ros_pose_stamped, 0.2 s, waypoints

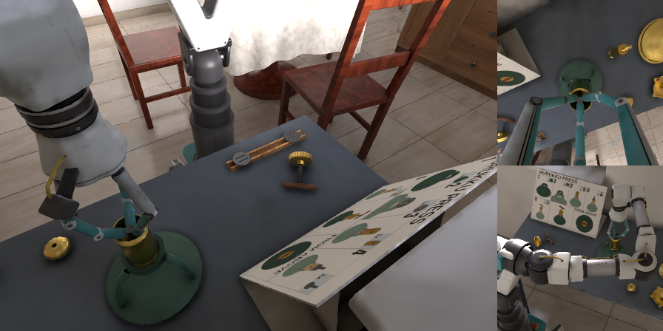R 522 -333 183, 0 0 -100, -75 -66 0, 8, tips 0 -12 199, 10 5 199, -6 4 199. Camera 792 -283 560, -59 32 -74, 47 88 2
pose: {position: {x: 0.5216, y: -0.3328, z: 0.1827}, orientation: {x: -0.910, y: 0.414, z: -0.001, w: 0.000}}
gripper: {position: 0.0078}
thumb: {thumb_x: 0.0000, thumb_y: -0.0119, thumb_z: 0.1992}
index: {index_x: 0.0102, index_y: 0.0054, index_z: 0.1988}
middle: {middle_x: -0.0064, middle_y: 0.0041, middle_z: 0.1989}

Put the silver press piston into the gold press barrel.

pose: {position: {x: 0.5214, y: -0.3323, z: 0.1834}, orientation: {x: -0.910, y: 0.414, z: -0.001, w: 0.001}}
gripper: {position: 0.0000}
thumb: {thumb_x: 0.0000, thumb_y: 0.0001, thumb_z: 0.1952}
index: {index_x: -0.0049, index_y: -0.0046, index_z: 0.1918}
middle: {middle_x: 0.0076, middle_y: -0.0039, middle_z: 0.1929}
